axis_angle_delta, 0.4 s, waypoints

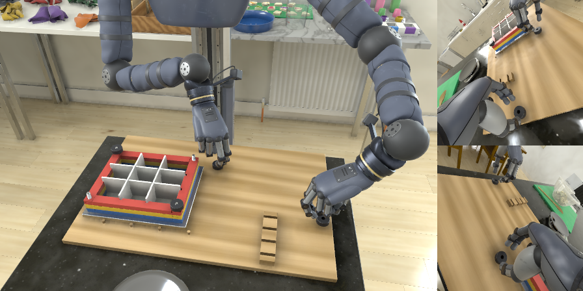R 394 94 57, 0 0 -100, 87 49 0, 33, tips 15 23 124, 23 71 125, 6 71 125, -10 40 66, -21 39 60. L 544 345 57, 0 0 -100, -17 98 0, 33, tips 15 -23 124, 23 -71 125, 6 -71 125, -10 -40 66, -21 -39 60. Base. Camera 1074 203 635, -77 -12 -62, -14 99 -2

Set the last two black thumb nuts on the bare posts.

right position: 0.0 -0.1 -2.7; thumb: 0.0 0.0 0.0; index: 0.0 0.0 0.0; middle: 0.0 0.0 0.0; ring: 0.0 -0.1 0.0; little: 0.0 0.0 0.0
left position: -0.1 0.1 -2.8; rotation: 0.59 0.79 -0.15 0.1; gripper: 3.3; thumb: 0.0 0.0 0.0; index: 0.0 0.0 0.0; middle: 0.0 0.0 0.0; ring: 0.0 0.0 -0.1; little: 0.0 0.0 0.0
base: 0.0 0.0 0.0
